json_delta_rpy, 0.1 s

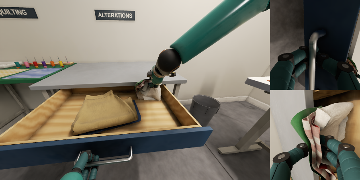R 662 -149 786, 78 -1 -63, -63 1 -78, 3, tips 0 -11 146, 12 9 148, -12 9 148. L 343 107 677, 85 0 -52, 52 -1 85, 0, tips 0 1 142, 12 -2 145, -12 -1 145. Base. Head -6 29. Camera 194 -9 990, 87 -9 -48, -10 -100 0

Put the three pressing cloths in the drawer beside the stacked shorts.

{"right": {"position": {"x": -6.4, "y": 1.0, "z": -1.3}, "rotation": {"roll": 0.0, "pitch": -0.2, "yaw": -0.7}, "grip": 0.00}}
